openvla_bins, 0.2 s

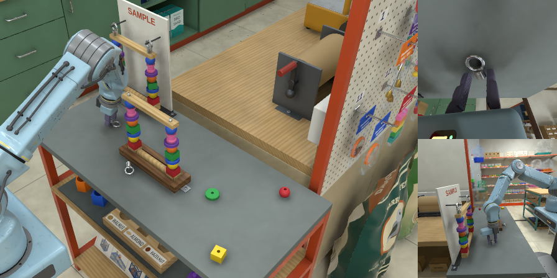R -339 -59 1513, -22 69 69, -37 60 -71, 30. Camera 963, 2 -76 -65

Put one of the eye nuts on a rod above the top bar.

129 129 131 128 128 128 0
